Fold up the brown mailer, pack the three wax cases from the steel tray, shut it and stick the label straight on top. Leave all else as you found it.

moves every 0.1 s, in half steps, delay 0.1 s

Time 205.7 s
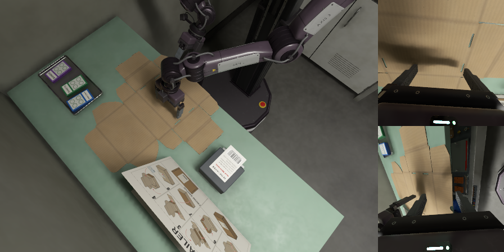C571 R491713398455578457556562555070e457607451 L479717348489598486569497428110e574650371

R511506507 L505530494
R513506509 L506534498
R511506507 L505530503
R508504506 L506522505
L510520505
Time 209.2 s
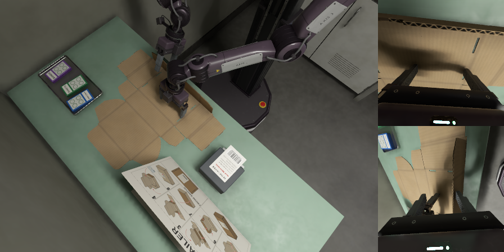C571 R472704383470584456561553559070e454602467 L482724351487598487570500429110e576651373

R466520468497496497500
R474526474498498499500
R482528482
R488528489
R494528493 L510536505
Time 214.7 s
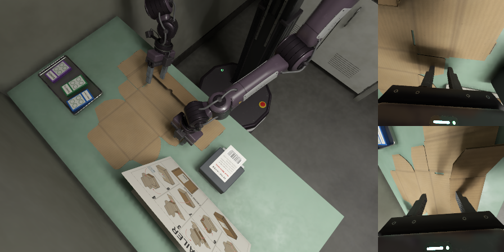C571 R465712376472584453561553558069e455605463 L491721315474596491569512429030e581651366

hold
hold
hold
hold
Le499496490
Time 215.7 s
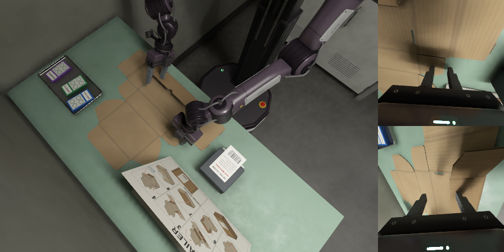C571 R465712375472584453561554558069e455606463 L491721315474596490569512429030e583650360

L500518500498500499500
L499518502
L497510503
L490506509
L484506517
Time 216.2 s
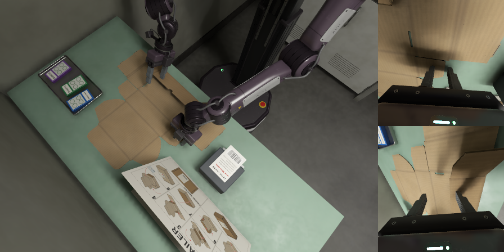C571 R465712376471583453561554558069e455606463 L490724315475596489570510429031e582649358

L484506517
L489504514
L493496511
L493488511
L493476511504500505500
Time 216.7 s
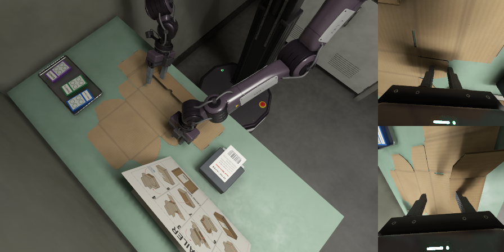C571 R465713376472584453561553559069e455606463 L488723316475596488570509429031e581649359

L495470512509500508500
L492466515514502512500
L491464517520502519500
L489464518523500522500
L489466518523500522500
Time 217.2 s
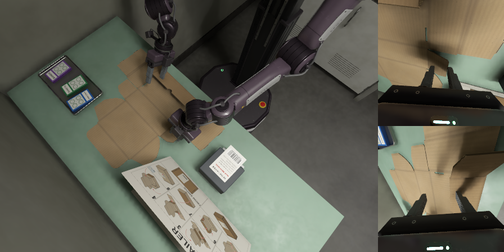C571 R465713376471584453561553559069e455606463 L486713318463593501567528431030e581650364

L485470521523500522500
L484476524520500519500e483494505
L481488527514502512500
L478500530
L470510538502500501500
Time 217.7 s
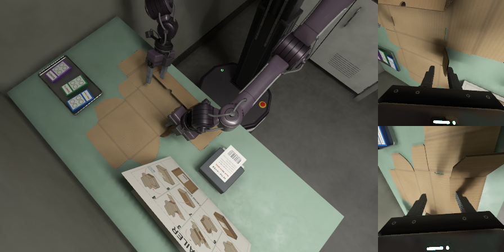C571 R465713376471584453561554559069e455606463 L482707323450586513562546436030e577650366

L463520544500500500500
L464532548
L466546548
L474564539505500494500
L485574525
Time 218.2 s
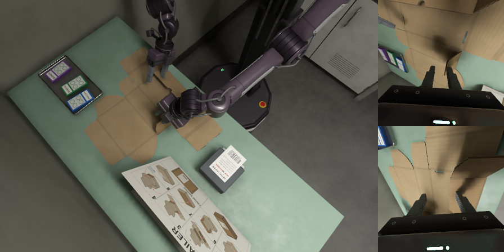C571 R466713377472584454561553559069e456606463 L473712334452586513562545436030e574649368

L479532513
L491524513
L499524511501500502500
L502518506503500503500
L503510503
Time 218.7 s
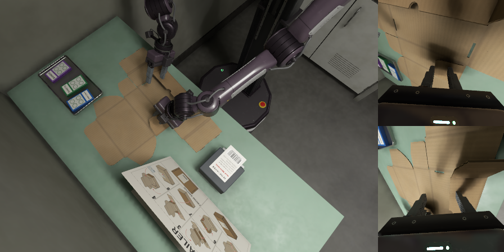C571 R465713376472584454561553559069e455606463 L469719336450586514562546436030e572648367

hold
L504502501
L504500501
L504492501497500497500
L504480499494500493500
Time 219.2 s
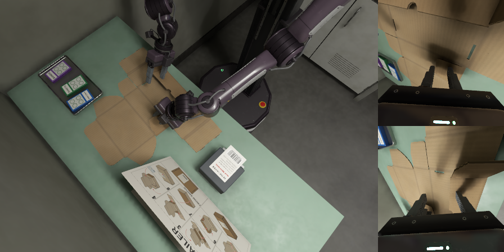C571 R465713376472584453561553559069e455606463 L469719336451586514562546436030e572648368

L505462496491500492500
L507450494488500489500
L512444490488500487500
L516444485488500489500
L521458479491500490500
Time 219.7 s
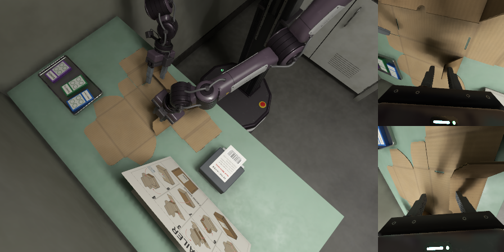C571 R465713376472584453561553559069e455606463 L471706334460591504566532432030e574649369

L527476477491500492540
L532486488491500490540
L538494508489500484540
L539504539487502477540
L538518564486502473540
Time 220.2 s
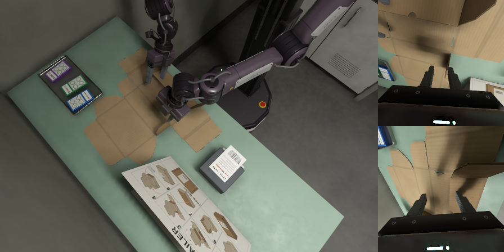C571 R465713376472584453561553559069e455606463 L480703335473596495569516429047e578651369

L531540562489500476540
L522558548490500482540
L513568530494500487535
L506570515496500493500
L507558508
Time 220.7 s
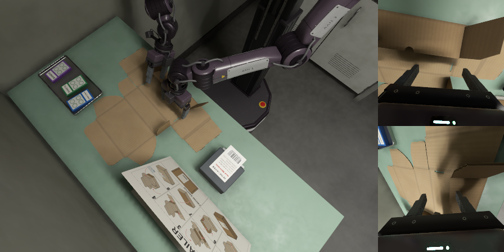C571 R465713376472584453561553559069e455606463 L485719347488598486570498429110e579651367

L508546506
L508536506
L508536506499500498500
L510536505
hold
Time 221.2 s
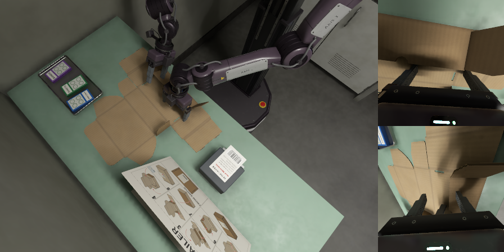C571 R465713376471584453560554559069e456606462 L485724347486598486570500428109e579650366

L510536505500500494500
hold
hold
R504496501
R507484504e495488506
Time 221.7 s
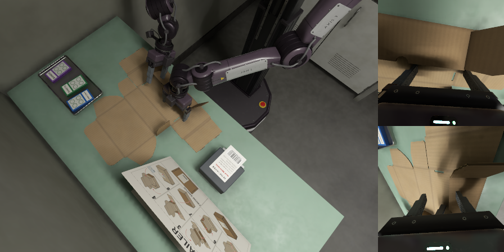C571 R466712376472584454561553559070e455606463 L485724347487598487570500428109e579650366

R514472511503502497500e494482508
R520468519507502496500e495482512
R528470525512502492500
R531478528517504489500
R528486525518504490500
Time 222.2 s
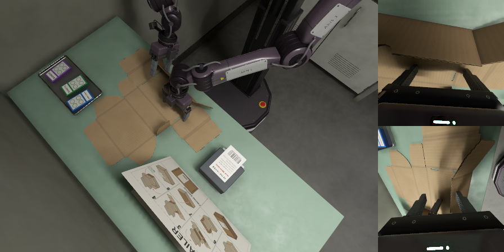C571 R472705382476589462565544562070e454602465 L485724347487598487570500428109e579650366

R527494527516502491500
R530494543514502492500
R532494566512502492500
R526492580510500493500e497484547
R521492585507500494500e500482563
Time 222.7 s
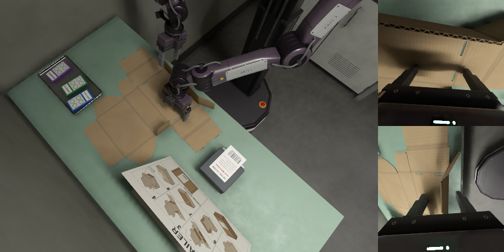C571 R480703397482595474569531566070e454600470 L485724347487598487570500428109e579650367

R519492584505500494500e505484572
R518494582505500494500e509484572
R514494561
R509496539501500498500
R503500518
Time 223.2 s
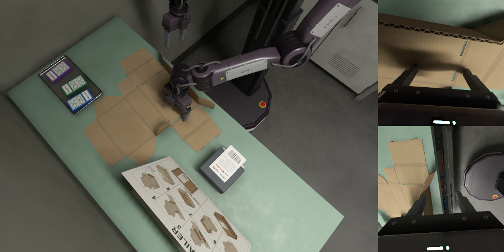C571 R484701416486596477570527567070e456596487 L485724347487598487570500428109e579650366

hold
hold
R499500498
R499502498
R499518498
R499540496
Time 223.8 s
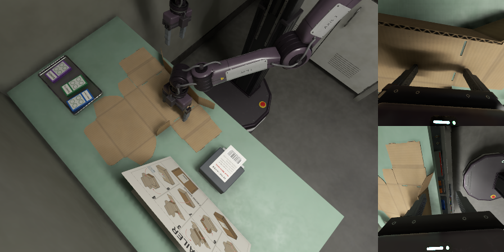C571 R484701416486596477570526567070e456597487 L485724347487598487570500428109e579650366

R499564496500504500500
R499580498500508500500e500536465
R498572499500508500500
R493548498
R477524499500502500500
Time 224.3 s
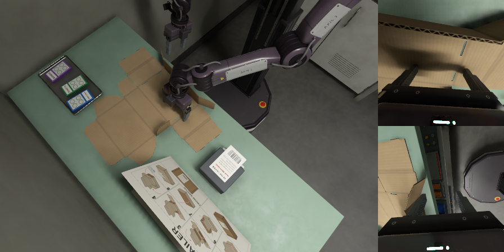C571 R484719416485596478573526563070e456605480 L485724347487598487570500428109e579650367

R455506495
R448500486
R454500480
R462500472
R469500467
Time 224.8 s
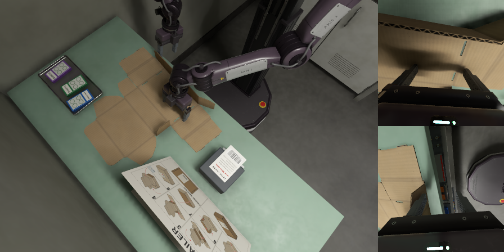C571 R473721413485596478573526563070e456604479 L485724347487598487570500428109e579650366

R478502461503500495500e494500460
R486504454508500491500
R497506442509500489500
R512510436509500487500
R524512447511498486500
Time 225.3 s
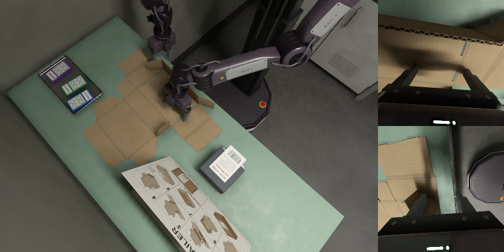C571 R470721402491598483575518564070e455605466 L485724347487598486571500429109e579651366

R534508459511498486500
R542502473511500488500
R545498483508500491500
R543498491505498494500
R539500499
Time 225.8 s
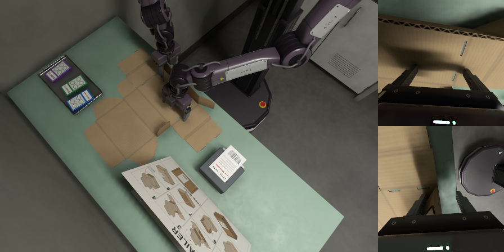C571 R480722393501600492576505565070e457609455 L485724347487598487571500429109e579651367

R531500507501500498500
R524500512
R513500509
R506502505500500500500
R480494497499512502500e496490501
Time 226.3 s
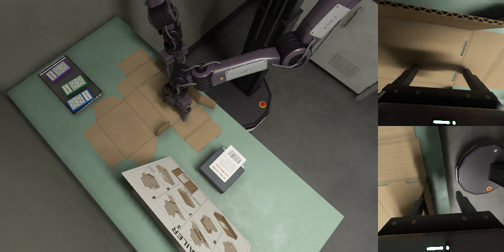C571 R485722394501600492576505564071e458610455 L485724347487598487570500429109e579651367

R455484488497524503500
R442476486499532502500
R445472491500536500500
R455472495500536500500
R462476499500534500500
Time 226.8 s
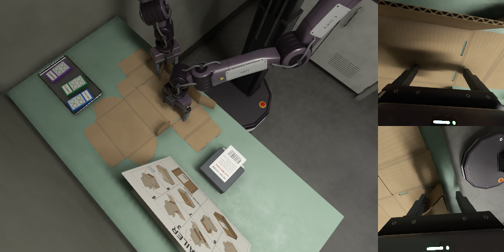C571 R473716392497600491591507542070e456606458 L485724347487598487570500429109e579651367

R477486513500528500500
R489494533500524500500
R495500560500530500500
R492502578500540500500
R481502568500542500500
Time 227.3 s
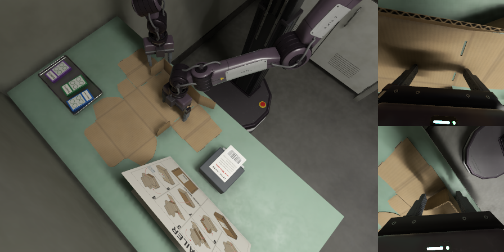C571 R469713401494600492599507513070e455605471 L485724347487598487570500429109e579651367

R469504545500542500500e500490535
R451506517500548500500
R434508497500552500500
R430508489502554499500
R432508489499552498540
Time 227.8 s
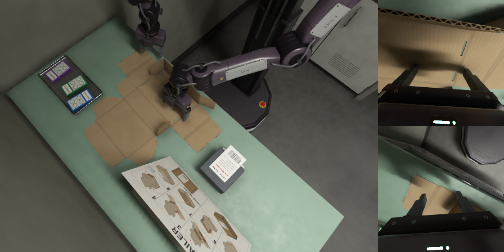C571 R456715409491599495594507467070e456605474 L485724347487598487570500429109e579650367

R444508487493546498500
R456508486487540500500
R461508480483540499500
R463512480480540497500
R475518487487528498500
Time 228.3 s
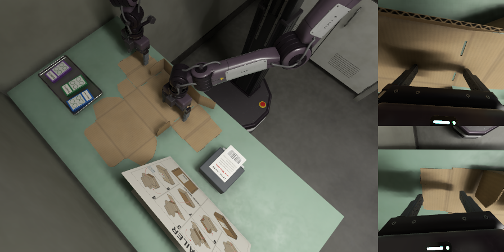C571 R442717405490599489572499430101e457608475 L485724347487598487570500429109e579650367

R488522495494512500500
R497514497
R501506498
Re496492495
hold
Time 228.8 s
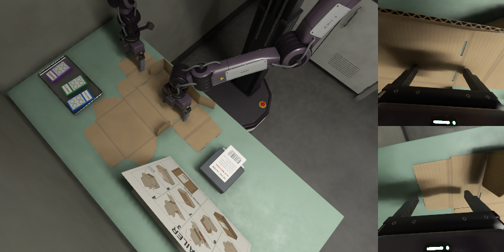C571 R440721404490598485565496424110e457609474 L485724347487598487570500429109e579651367

hold
R496510495500498500500
R493520492500496500500
R496518493
R501512496
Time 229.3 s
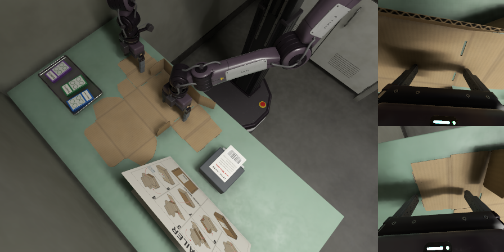C571 R439723402490598485566496425110e457611472 L485724347487598487570500429109e579651367

R508508491
R511504486
R514504485
R511504486499500498500
R512500486502500501500
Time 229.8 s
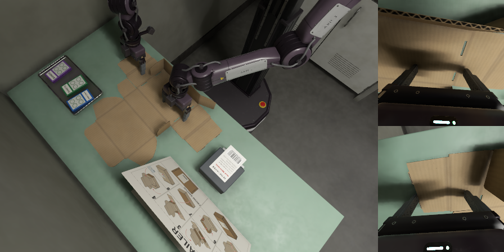C571 R440724401488598487566498425110e458612470 L485724347487598487570500429109e579651366

R512496486508500506500
R512492486511500507500
R514488485508498506500
R516476483497498497500
R517462480483500484500
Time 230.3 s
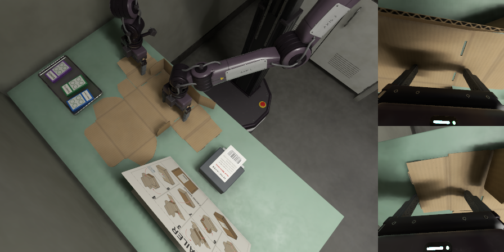C571 R440722401482598495566508426110e457611467 L485724347487598487570500429109e579651367

R519454480474500476500
R519454480469500474500
R518456478469500474500
R520458477469498474500
R520462477469498472500
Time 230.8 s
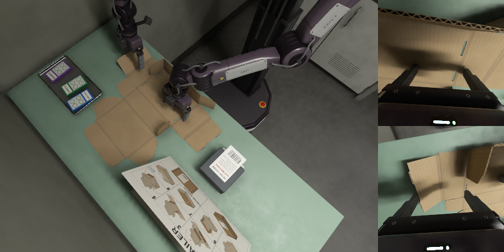C571 R442709399501596473564479427110e457606481 L485724347487598487570500429109e579651366

R518468478471500473500
R520482477478500482500
R524496474486498489500
R530506466498498499500e496504480
R527508465508500506500
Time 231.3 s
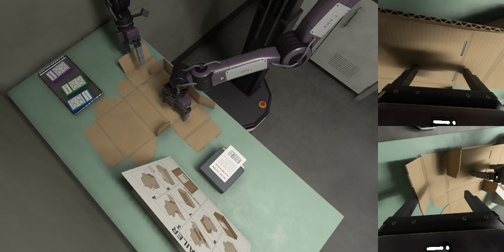C571 R447704394515589457560457433110e457605484 L485724347487598487570500429109e579650366

R528510467514500511500
R527510471514500512500
R519510480512500513500
R511508488511500509500
R499502502508500506500
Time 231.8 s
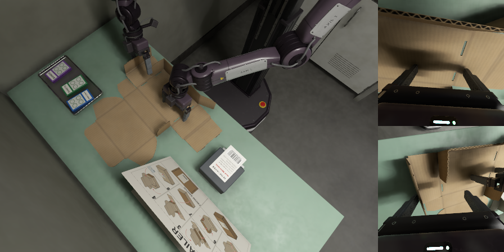C571 R452706387505595468564472428110e456607475 L485724347487598487570500429109e579650367

R488494514508500506500
R478492525509500508500
R471492529509500508500
R466492518506502507500
R465492500502502506460
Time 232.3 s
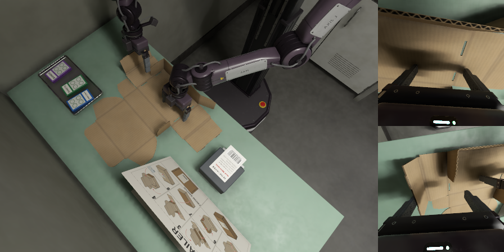C571 R447705392498597475566483427110e456605476 L485724347487598487570500429109e579650366

R453498476500500506460
R441506457498500507460
R440518447498500507500e499508442
R445530449498502507500e505514438
R462550463498502507460e511526447
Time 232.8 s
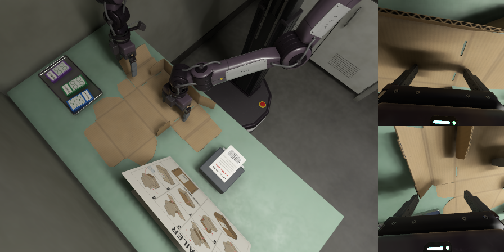C571 R433707384492596475566486426095e456607463 L485724347487598487570500429109e579651367

R480566481500500506460e517534458
R491562492499500504460e516532468
R497542497499500502472e511520480
R500522500
hold
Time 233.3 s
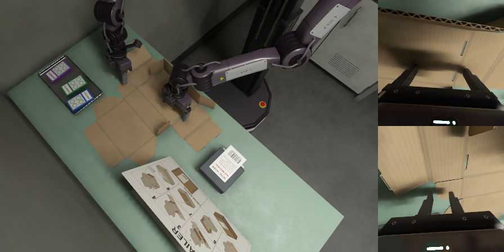C571 R429721379489596474566488426030e459614456 L485724347487598487570500429109e579650367

hold
hold
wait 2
R498502501
hold
hold
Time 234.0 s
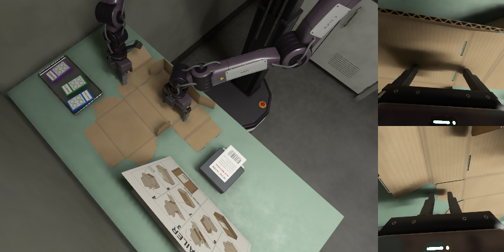C571 R429721379489596474566488426030e459614456 L485724347487598487570500429109e579650367

hold
R502512499502500501500
R502520501503502503500
R502518499
R501512498
R507508489
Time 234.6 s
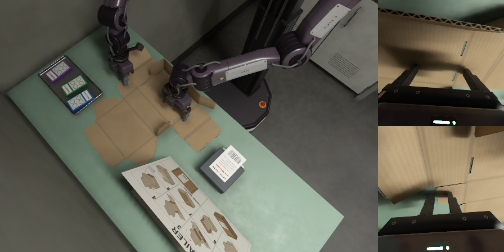C571 R429724380487596475566490425031e460615454 L485724347487598487570500429109e579650366

R514508483
R515506481
R515504481
R511498486
R507490489497498497500
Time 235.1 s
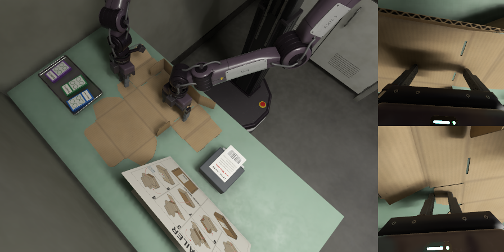C571 R430724378486596477565491425031e461616453 L485724347487598487570500429109e579650367

R509478487494498495500
R511468486491498492500
R512464484483498486500
R513462481478500482500
R517464478475500478500
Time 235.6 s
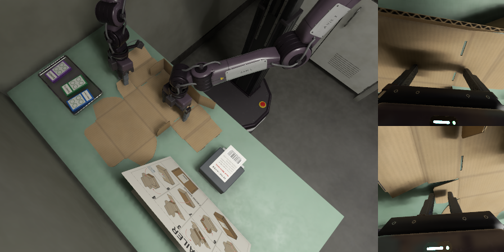C571 R431717377492595470565482426031e458613460 L485724347487598487570500429109e579650366

R518466478475498478500
R520470475475498478500
R523476472477498480500e498498515
R526488467483498486500
R531498464
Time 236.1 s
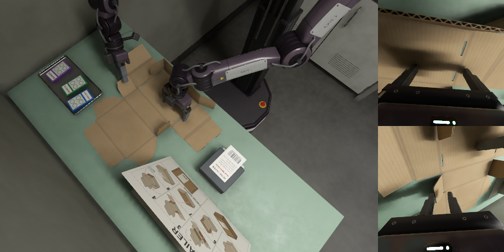C571 R435708373509587451559456432031e457612466 L485724347487598487570500429109e579651366

R537510456
R542522450500498500500
R542538450
R534552459
R524554468
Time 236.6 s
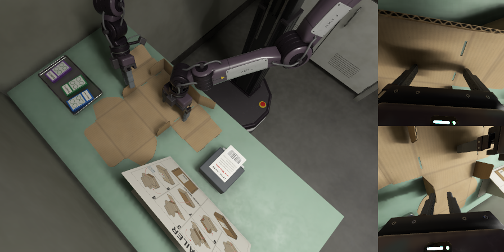C571 R444709364510587451559456433030e460616458 L485724347486598486570500429109e579651366

R521528471
R518526482 L512536505
R513528488
R508524491498500499500
R503518495497500497500
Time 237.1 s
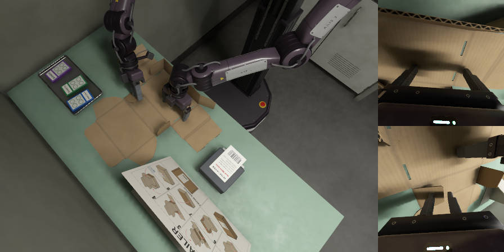C571 R449718357510586450559455433030e463620453 L485724347487598487570500429109e579651367

R501512498
hold
hold
hold
R501494498503500503500
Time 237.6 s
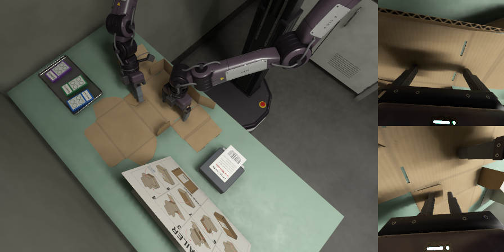C571 R449720357511585449559453434030e463621452 L485724347487598487570500429109e579651367

R500482500506500507500
R497466503509500508500e484470503
R493452506513502509500e482464501 L510534505
R490446509514500511500 L506522505499504496500
R486446515514500511500 L499506502499506496460
